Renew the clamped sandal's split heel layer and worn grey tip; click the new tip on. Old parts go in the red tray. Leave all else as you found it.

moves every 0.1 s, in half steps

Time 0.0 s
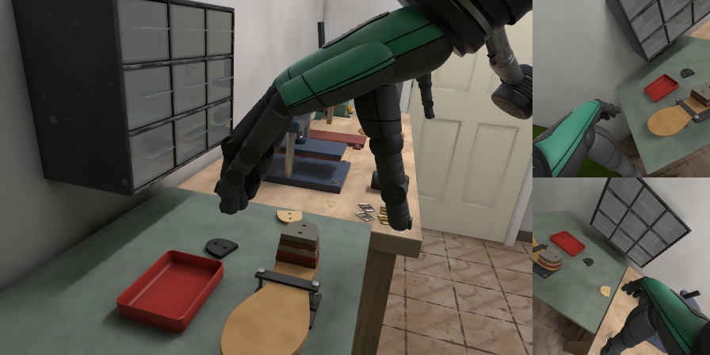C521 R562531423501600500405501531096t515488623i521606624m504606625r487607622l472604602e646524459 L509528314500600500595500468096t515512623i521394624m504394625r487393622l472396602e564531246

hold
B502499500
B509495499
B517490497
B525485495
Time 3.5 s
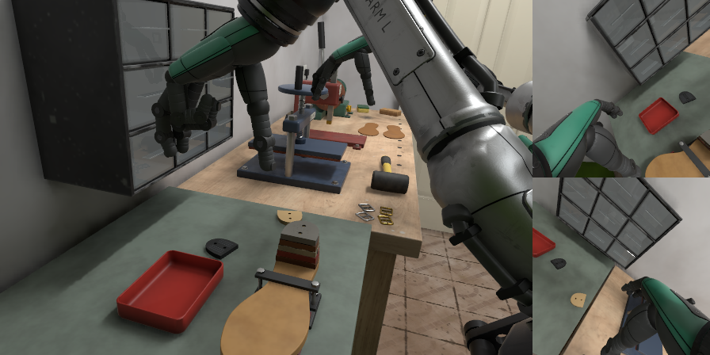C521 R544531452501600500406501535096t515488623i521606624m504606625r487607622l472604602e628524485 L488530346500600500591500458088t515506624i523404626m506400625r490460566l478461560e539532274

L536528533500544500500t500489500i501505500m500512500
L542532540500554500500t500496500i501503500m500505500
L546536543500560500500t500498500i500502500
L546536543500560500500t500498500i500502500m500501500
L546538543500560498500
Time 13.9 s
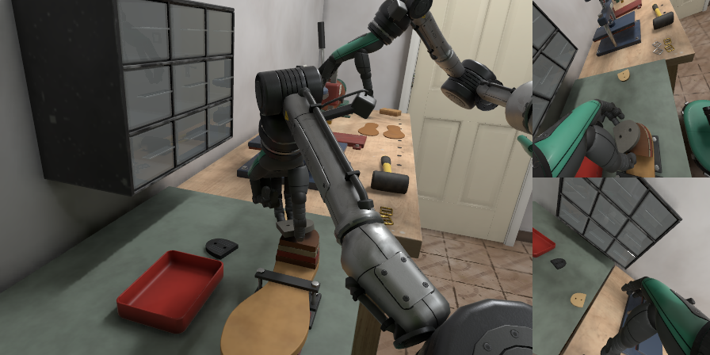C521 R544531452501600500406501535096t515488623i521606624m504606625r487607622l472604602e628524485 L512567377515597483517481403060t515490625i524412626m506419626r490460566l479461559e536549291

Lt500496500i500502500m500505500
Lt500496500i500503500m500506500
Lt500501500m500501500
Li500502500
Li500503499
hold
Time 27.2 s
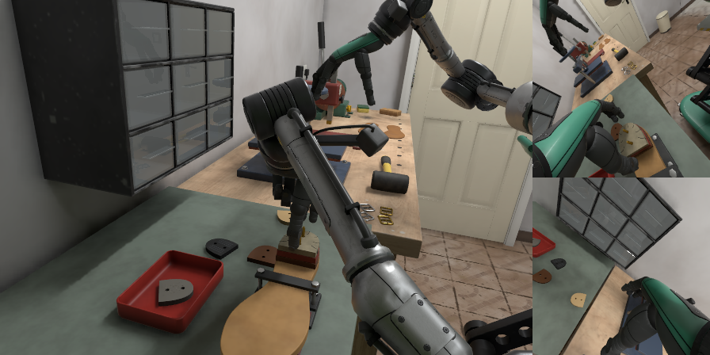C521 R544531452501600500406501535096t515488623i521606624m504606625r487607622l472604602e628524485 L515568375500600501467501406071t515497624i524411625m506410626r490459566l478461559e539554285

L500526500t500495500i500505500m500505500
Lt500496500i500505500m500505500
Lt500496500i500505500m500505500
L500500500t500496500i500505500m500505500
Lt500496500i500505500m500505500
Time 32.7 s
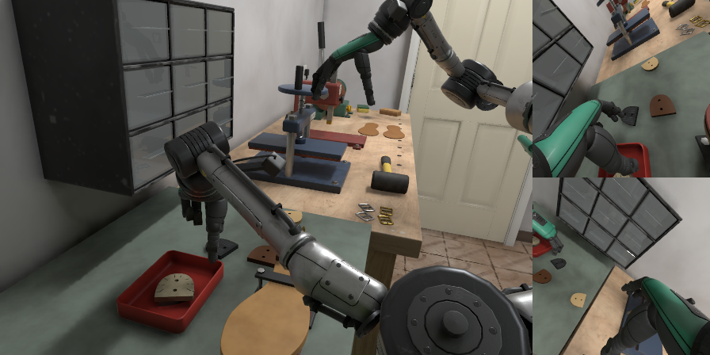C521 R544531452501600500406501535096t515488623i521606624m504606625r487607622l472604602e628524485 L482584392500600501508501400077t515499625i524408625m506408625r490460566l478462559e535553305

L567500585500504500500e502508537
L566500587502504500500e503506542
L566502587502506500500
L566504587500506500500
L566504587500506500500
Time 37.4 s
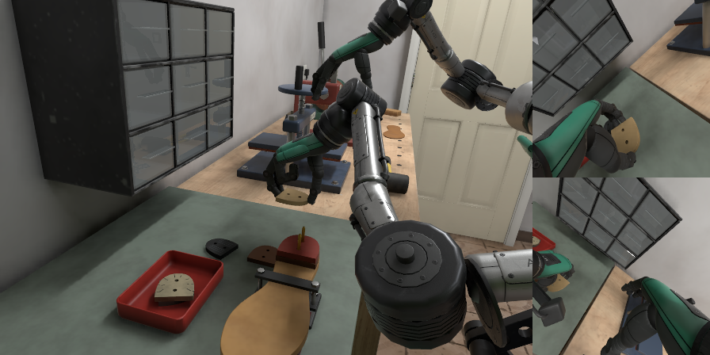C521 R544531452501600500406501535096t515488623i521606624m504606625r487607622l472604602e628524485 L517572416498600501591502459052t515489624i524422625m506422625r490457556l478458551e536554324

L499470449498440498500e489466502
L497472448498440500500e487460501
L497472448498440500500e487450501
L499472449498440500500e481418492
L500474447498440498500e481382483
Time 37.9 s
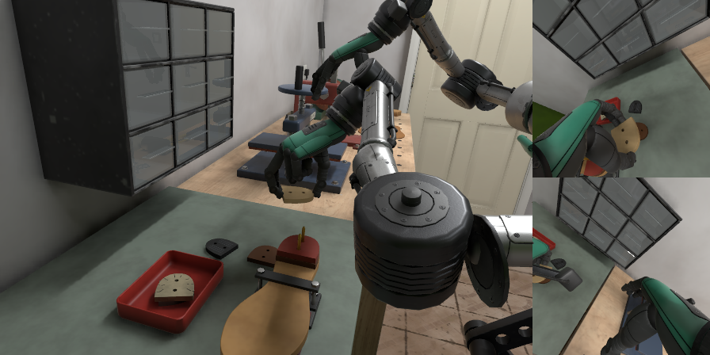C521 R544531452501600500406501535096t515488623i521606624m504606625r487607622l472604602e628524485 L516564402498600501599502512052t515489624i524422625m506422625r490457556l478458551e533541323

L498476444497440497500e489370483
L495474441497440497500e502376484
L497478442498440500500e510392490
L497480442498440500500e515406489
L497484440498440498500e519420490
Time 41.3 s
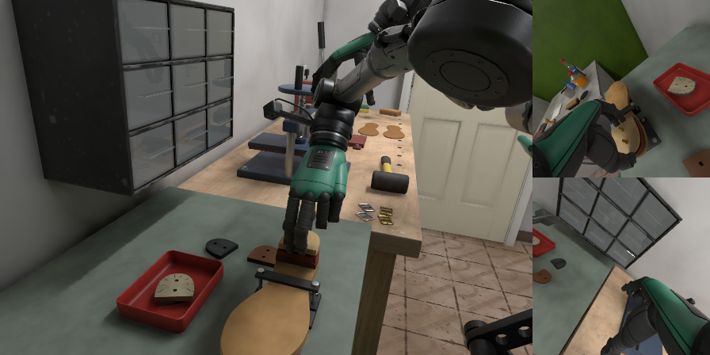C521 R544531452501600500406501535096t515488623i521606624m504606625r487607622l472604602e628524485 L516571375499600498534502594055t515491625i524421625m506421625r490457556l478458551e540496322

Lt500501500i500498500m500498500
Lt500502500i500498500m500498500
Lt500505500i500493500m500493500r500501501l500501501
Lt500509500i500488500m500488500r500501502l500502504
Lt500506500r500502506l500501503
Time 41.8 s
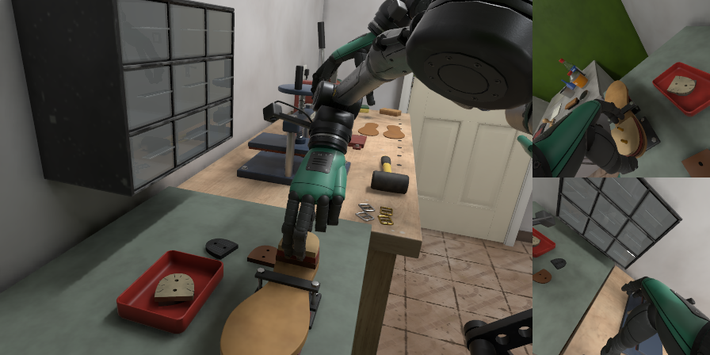C521 R544531452501600500406501535096t515488623i521606624m504606625r487607622l472604602e628524485 L516572375499600498534502594073t515498625i524410626m506410625r490458558l478460554e539496322

Lr500501504l501501505
Lr500503504
L500496500r500502503l501501504
L500478500r500501503l500500502
L500460500500502500500r500499503l500500502e515472497
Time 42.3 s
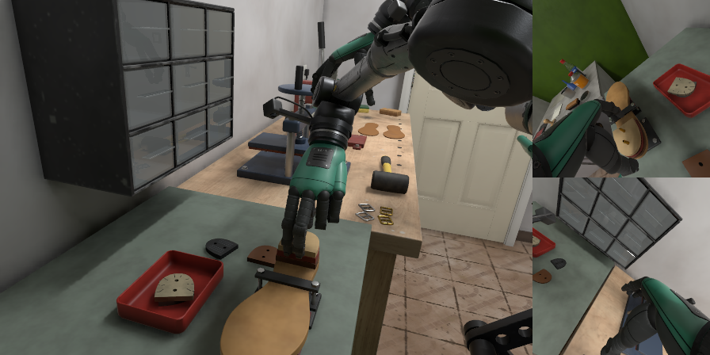C521 R544531452501600500406501535096t515488623i521606624m504606625r487607622l472604602e628524485 L516569375499600498534502594077t515499624i524407625m506407625r490461564l479461559e540495322

L499452504500516500500t500495500i500503500m500503500l500500501e518466494
L497456512500532500500t500499500i500501500m500501500e515472489
L492466519500546498500t500494500i500503500m500504500l500500499e509482488
L488476526500554498500t500501500i500499500m500499500l501500500e507486485
L487484530500558500500i500499500m500499500e506488485
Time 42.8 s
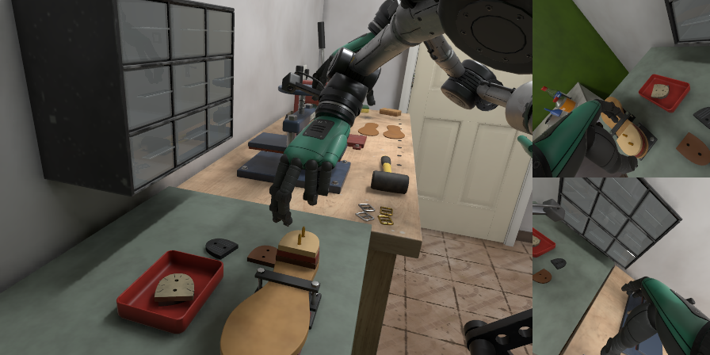C521 R544531452501600500406501535096t515488623i521606624m504606625r487607622l472604602e628524485 L514560379500600499565501576072t515496625i524409625m506409625r490460566l479461559e543489319

L487486530500560500500e502492482
L487488530500560500500e501494478
L487492532502558500500e499498477
L487496532502558500500e497502477
L487500532502558500500e494506474
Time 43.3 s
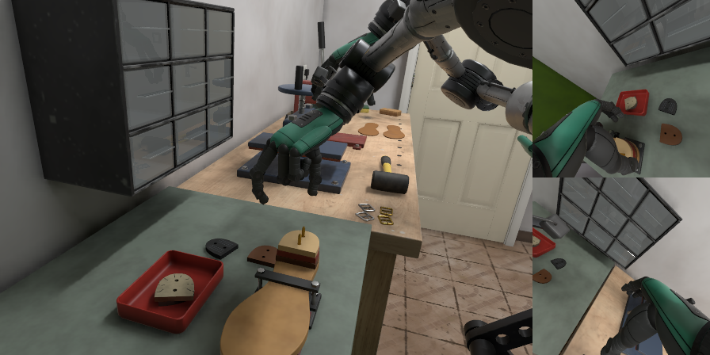C521 R544531452501600500406501535096t515488623i521606624m504606625r487607622l472604602e628524485 L510557388498600499595502531074t515498625i524409625m506409625r490460566l479461560e543488314

L487506532500558500500e492510473
L487510532500560498500e489516475
L487514530500560498500e488520473
L487518528502558498500e486524470
L490524524502558500500e486526470
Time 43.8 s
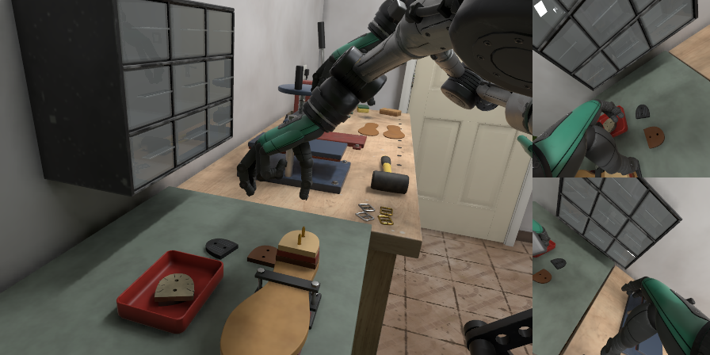C521 R544531452501600500406501535096t515488623i521606624m504606625r487607622l472604602e628524485 L506561396499600500597501477074t515498625i524409625m506409625r490460566l479461560e540492307

L491526521502558500500e486528470
L492530519502560498500e486532472
L492532517502560498500
L495534513500558498500
L495534511500558498500
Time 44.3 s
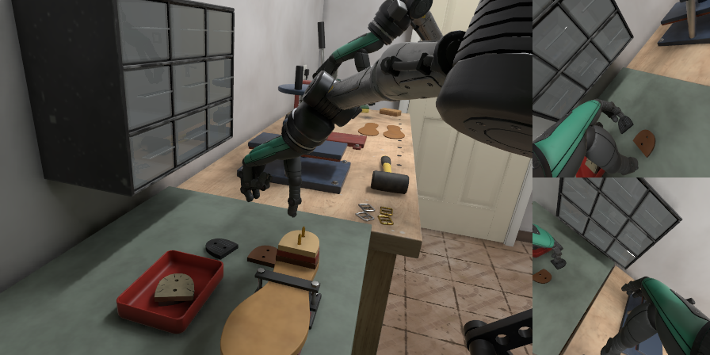C521 R544531452501600500406501535096t515488623i521606624m504606625r487607622l472604602e628524485 L505569400499600500572501430074t515498625i524409625m506409625r490460566l479461560e537501301

L496534509502560498500
L498536508502560498500e487544485
L497534505500560500500e487546493
L497534505500560500500e485556501
L499536504502560498500e487560503
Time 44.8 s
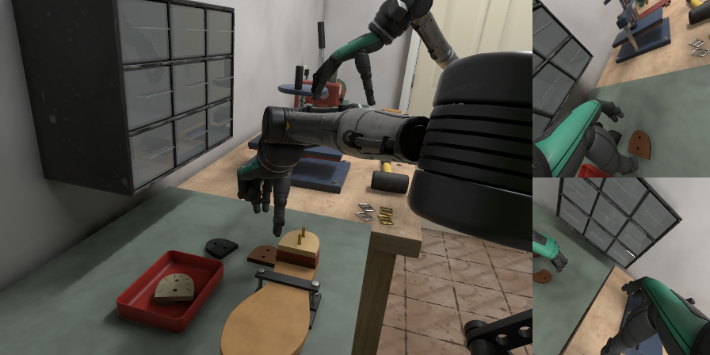C521 R544531452501600500406501535096t515488623i521606624m504606625r487607622l472604602e628524485 L504579402500600501525501403074t515498625i524409625m506409625r490460566l479461560e533513299

L499536504502560498500e487566511
L497532503502560500500e492558517
L502538500500560500500
L500526502502552500500
L500524500502540500500
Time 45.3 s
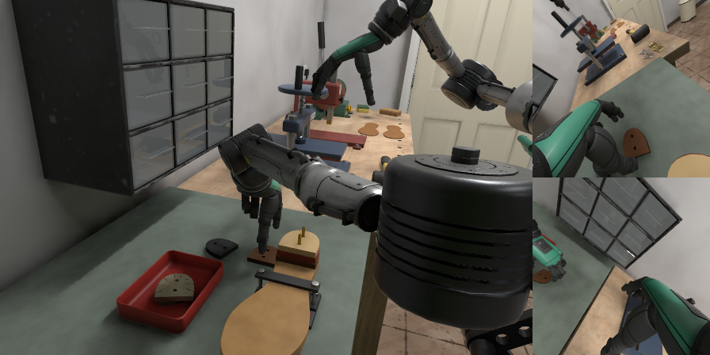C521 R544531452501600500406501535096t515488623i521606624m504606625r487607622l472604602e628524485 L503587403501600502476502403074t515498625i524409625m506409625r490460566l479461560e531528304

L500516500500526502500
L500508500500516502500
L500502500500508500500
hold
hold
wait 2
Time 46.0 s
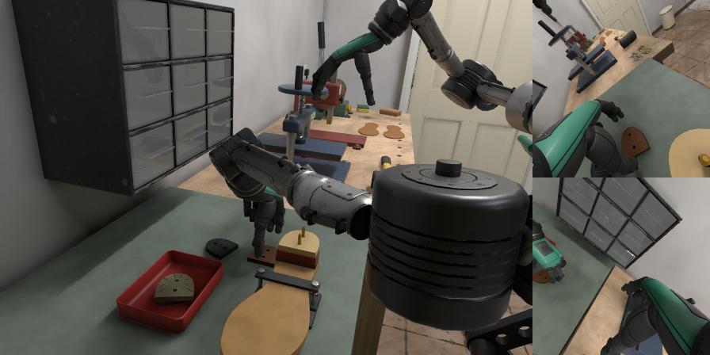C521 R544531452501600500406501535096t515488623i521606624m504606625r487607622l472604602e628524485 L503589403501600502466502406074t515498625i524409625m506409625r490460566l479461560e530531307

L500512498500502500500
L501524496500504500500t500498500i500503500m500503500
L501532496t500496500i500505500m500505500
L498528500500502500500t500496500i500505500m500505500
L500516500t500496500i500505500m500505500
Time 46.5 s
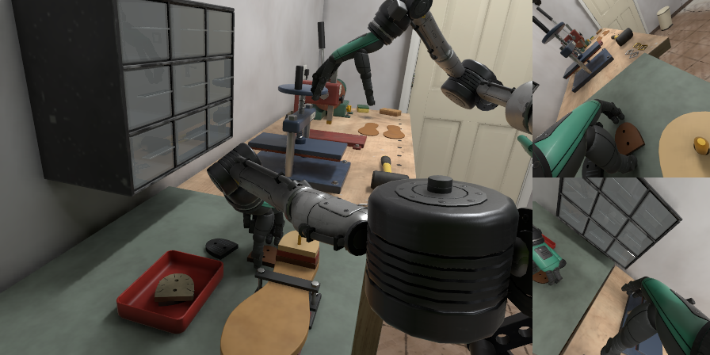C521 R544531452501600500406501535096t515488623i521606624m504606625r487607622l472604602e628524485 L503595402501600501464502407065t515494625i524414625m506414625r490460566l479461560e531535308

Lt500496500i500505500m500505500
L500500500t500496500i500505500m500505500
L500500500t500496500i500505500m500505500
Lt500496500i500505500m500505500
Lt500496500i500505500m500505500
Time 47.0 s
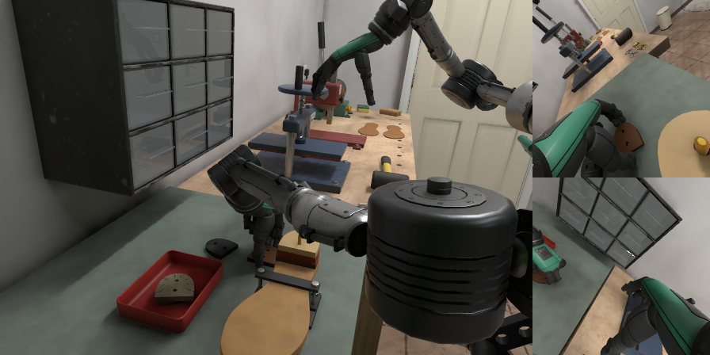C521 R544531452501600500406501535096t515488623i521606624m504606625r487607622l472604602e628524485 L503596402501600501464502407053t515489625i524421625m506422625r490460566l479461560e531535308

Lt500496500i500505500m500505500
Lt500499500i500501500m500501500
Lt500492499i499502499m500502499r500500499l500500499
Lt501485498i499505499m500505498r500500497l500500497
L500496500t501481498i499508499m500508498
L500476498t501483498r500500497l501500497e498482498
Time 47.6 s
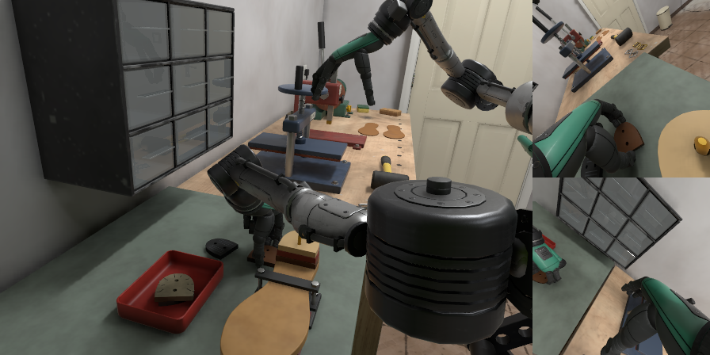C521 R544531452501600500406501535096t515488623i521606624m504606625r487607622l472604602e628524485 L503595402501600501464502407050t515487624i524423625m506423625r490460563l479461557e531535308

L500448498t500482498i499511499m500510498r500500497
L503418495l501500498
L507398489r500500497l500500498
L511390480e501450476
L515392469500498500500t502481498i499509499r500499497l500500498e507446463
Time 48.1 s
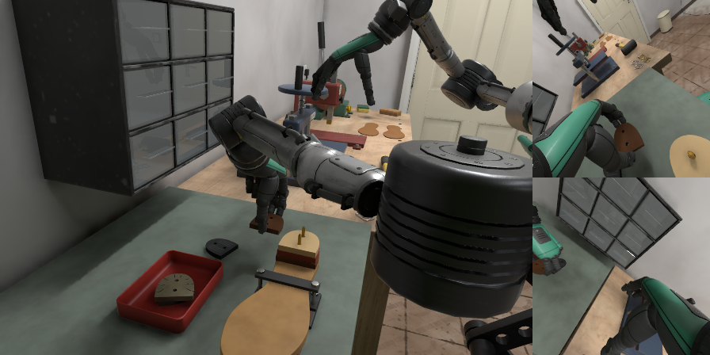C521 R544531452501600500406501535096t515488623i521606624m504606625r487607622l472604602e628524485 L504574400501600502464502407049t515488624i524424625m506424625r491460559l479461554e531525304

L526404450e510454447
L533418436
L543454421498500500500r499499499l500499499
L544484416
L536512430
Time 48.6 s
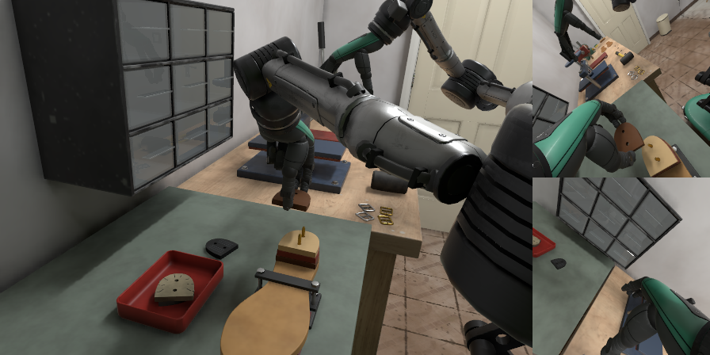C521 R544531452501600500406501535096t515488623i521606624m504606625r487607622l472604602e628524485 L513557383500600502465502406049t515488625i524423626m506424625r490459557l479460552e535518285

L522522456r500499499l500499499
L511524480
L504516493
L502508498
Le503490497
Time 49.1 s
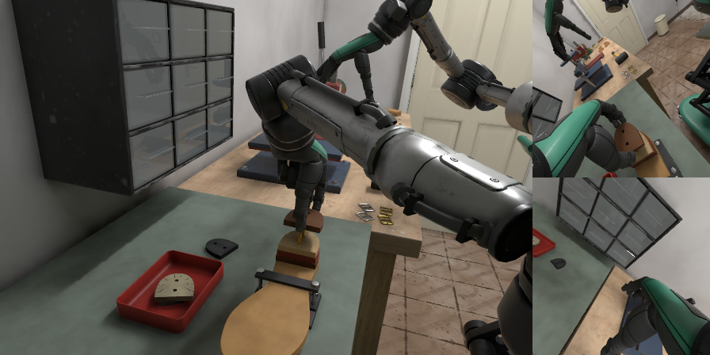C521 R544531452501600500406501535096t515488623i521606624m504606625r487607622l472604602e628524485 L517562377501600501465502406049t515488625i524423626m506424625r490458556l478459551e538521278

hold
hold
hold
hold
hold
L494504499498498498500
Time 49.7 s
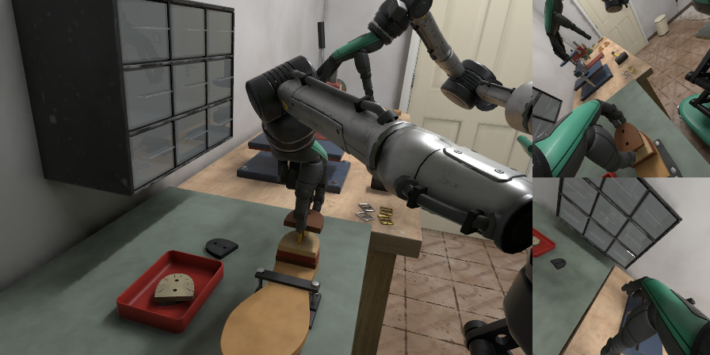C521 R544531452501600500406501535096t515488623i521606624m504606625r487607622l472604602e628524485 L517562377501600501465502406049t515488625i524423626m506424625r490458556l478459551e538519278

L491510496497498495500
L493514496497498495500
L494516499
L498516500500500498500
L500512498
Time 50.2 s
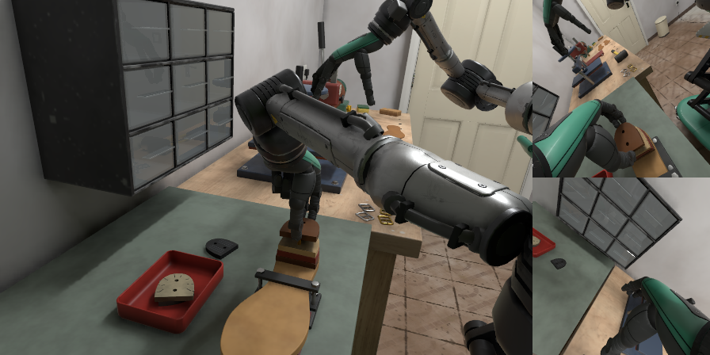C521 R544531452501600500406501535096t515488623i521606624m504606625r487607622l472604602e628524485 L515566376504600500466501406049t516488625i524424626m506424625r490458556l478459551e537521279

L500508500
hold
Lt500481497i499509498m500508498r500499499l500499500
L500498500
L500500500t500486499i499507499m500506499
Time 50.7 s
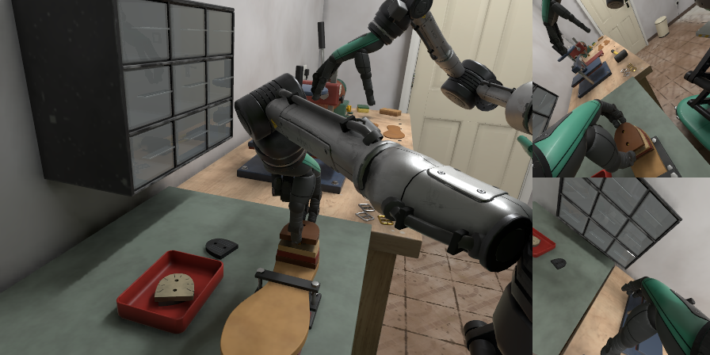C521 R544531451501600500406501535096t515488623i521606624m504606625r487607622l472604602e628524485 L515567376504600500466501406049t515488624i524424625m506424625r490457556l478458551e537521279

L500508500t500495500i500502500m500502500r500501500l500501500
L500518500t500501500i500499500m500499500
Lt500501500i500499500
L500506500t500501500i500498500m500498500
Lt500502500i500498500m500498500
Lt500505500i500493500m500493500r500500502l501500501
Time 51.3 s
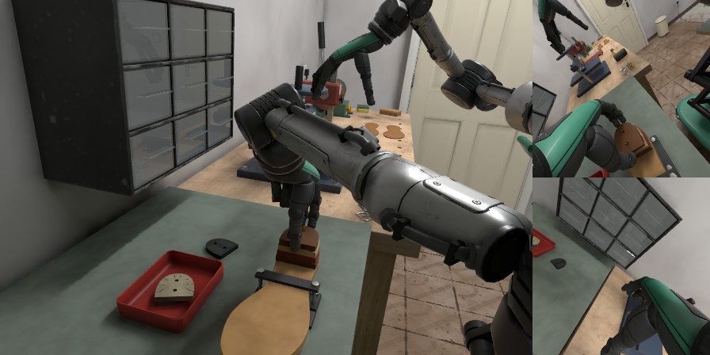C521 R544531452501600500406501535096t515488623i521606624m504606625r487607622l472604602e628524485 L515569376504600500466501406055t516491625i524421625m506421625r490458556l478459551e537522279

Lt500509500i500488500m500488500r500499504l501502503
Lt500507500i500489500m500489500r500501505l501501505
Lt500503500r500501503l500501503
Lr500502504l500500502
L500496500r500502503l500500502
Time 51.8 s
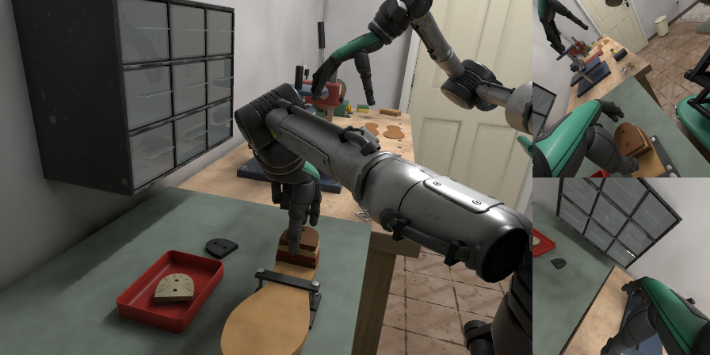C521 R544531452501600500406501535096t515488623i521606624m504606625r487607622l472604602e628524485 L515569376504600500466501406075t515498625i524408626m506409625r490459562l478461555e537522279

L500478500r500501503
L500462502500498500500t500499500i500501500m500501500r500500503l501500503
L492458508500490500500t500497500m500502500
L479466520500478500500t500499500m500501500
L458476542500462502500t500496500i499502500m500502500
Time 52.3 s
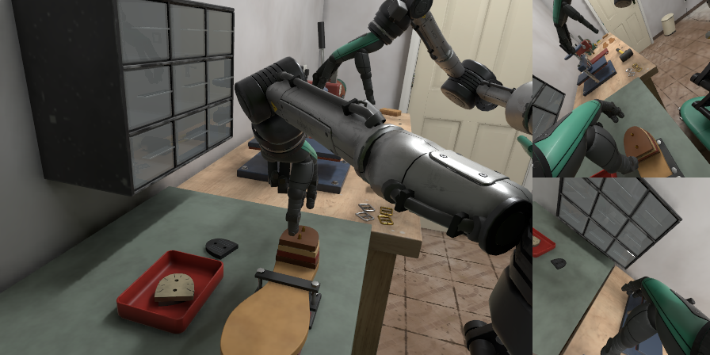C521 R544531451501600500406501535096t515488623i521606624m504606625r487607622l472604602e628524485 L513561378504600501473502404072t516497625i524409626m506410625r490460566l479461559e537520280

L438488558500450502500t499500500i500501500m500499500e489472541
L429500568500444502500m500499500
L426512571499440504500i500499500
L429530570499438504500
L430542566501438504500
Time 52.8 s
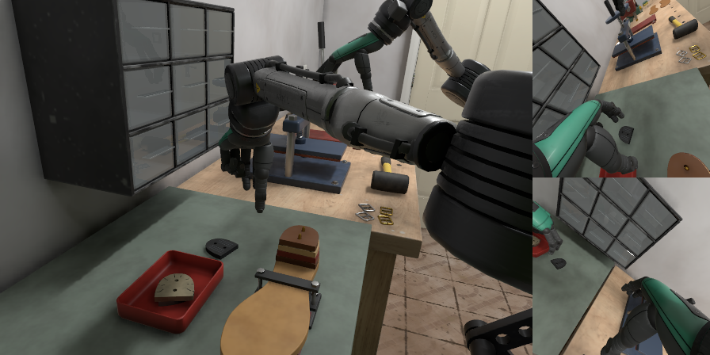C521 R544531452501600500406501535096t515488623i521606624m504606625r487607622l472604602e628524485 L495563395503600501523500403072t515496625i524409626m506409625r490460566l479461559e533514294

L437556560501440504500e492486570
L445570551501440504500
L459582538499440504500
L471588526499442504500
L482574514499454504500
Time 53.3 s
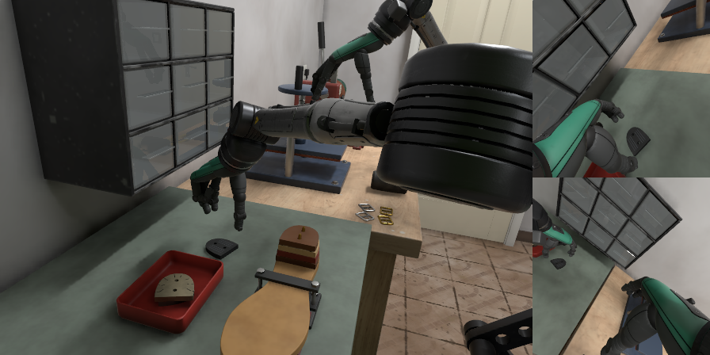C521 R544531452501600500406501535096t515488623i521606624m504606625r487607622l472604602e628524485 L482581407500600501569500428072t515496625i524409626m506409625r490460566l479461559e532513312

L492554506499468504500e502502535
L498534502500480502500
L500518500500490502500
hold
L502502500500498500500
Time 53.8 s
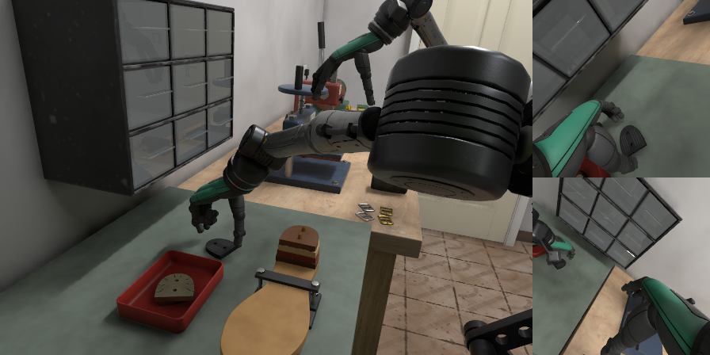C521 R544531452501600500406501535096t515488623i521606624m504606625r487607622l472604602e628524485 L481589408499600501580501440072t515496625i524409626m506409625r490460566l479461559e532514317

hold
L500500500
hold
hold
L497510497
L493520496t500499500i500502500m500503500
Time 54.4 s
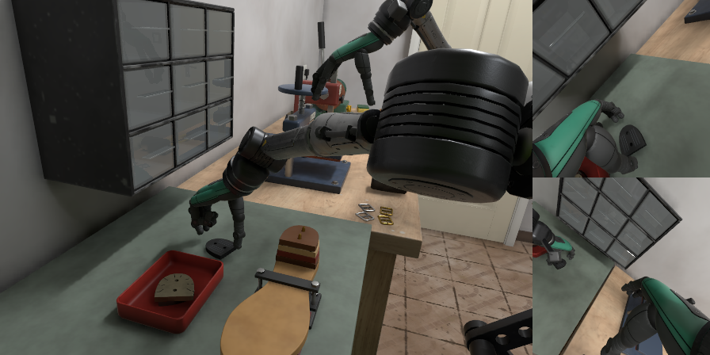C521 R544531452501600500406501535096t515488623i521606624m504606625r487607622l472604602e628524485 L481591407499600501581501441072t515496625i524409626m506409625r490460566l479461559e532515318

L494526499t500497500i500504500m500505500
L498524500i500504500m500505500
L500514500t500497500i500504500m500505500
Lt500497500i500504500m500505500
L502500500t500497500i500504500m500505500
